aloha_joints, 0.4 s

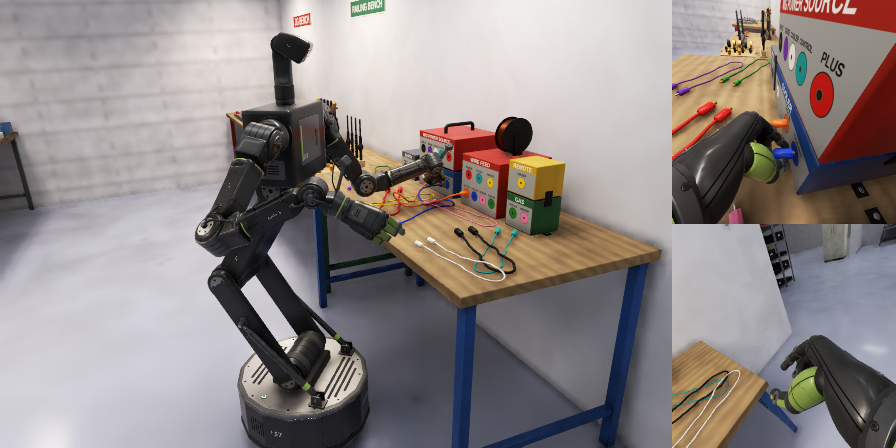R joints -12 50 25 121 62 -56 62, 459 -357 1020, 43 67 -61, 84 -55 -1, 19, tips 15 23 124, 15 71 125, 6 43 74, -10 40 66, -22 39 59. L joints 24 17 26 77 -45 -80 118, 449 638 864, 46 49 -74, 72 -69 -1, 0, tips 5 -40 121, 15 -65 127, 6 -45 63, -10 -43 56, -22 -42 51. Torso joints 448. Base. Camera 725 -1470 1457, -33 88 -34, 94 33 -5
[0.417, 0.296, 0.459, 1.339, -0.778, -1.398, 2.063, 0.00, 0.005, -0.040, 0.121, 0.015, -0.065, 0.127, 0.006, -0.045, 0.063, -0.010, -0.043, 0.056, -0.022, -0.042, 0.051, -0.203, 0.872, 0.440, 2.117, 1.074, -0.980, 1.091, 0.20, 0.015, 0.023, 0.124, 0.015, 0.071, 0.125, 0.006, 0.043, 0.074, -0.010, 0.040, 0.066, -0.022, 0.039, 0.059, 0.448, 0.000, 0.000, 0.000]

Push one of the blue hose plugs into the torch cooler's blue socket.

[0.400, 0.295, 0.471, 1.374, -0.747, -1.407, 2.014, 0.16, 0.013, -0.027, 0.124, 0.015, -0.069, 0.126, 0.006, -0.044, 0.066, -0.010, -0.043, 0.059, -0.022, -0.041, 0.054, -0.204, 0.872, 0.441, 2.115, 1.076, -0.979, 1.088, 0.20, 0.015, 0.023, 0.124, 0.015, 0.071, 0.125, 0.007, 0.043, 0.074, -0.010, 0.040, 0.065, -0.021, 0.039, 0.059, 0.448, 0.000, 0.000, 0.000]
